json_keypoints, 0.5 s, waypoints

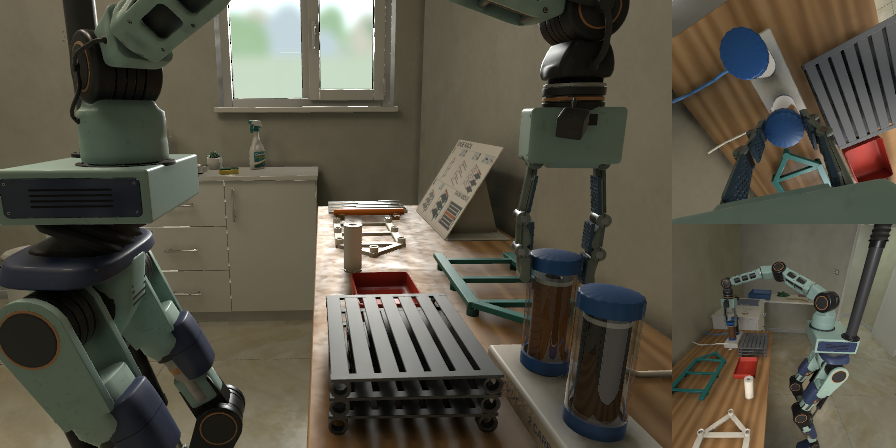R 627 -244 179, 0 -1 -100, -98 20 0, 57. Base. Camera 351 -767 354, 2 97 -23, 100 -3 -1
{"arm": {"points": [627.3, -243.7, 298.8, 665.1, -251.9, 178.9, 589.9, -236.9, 178.7]}, "base": [0.0, 0.0, 0.000]}

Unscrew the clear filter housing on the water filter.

{"arm": {"points": [630.8, -243.9, 304.1, 648.8, -218.5, 184.2, 611.8, -268.2, 184.1]}, "base": [-0.1, 0.0, 0.000]}
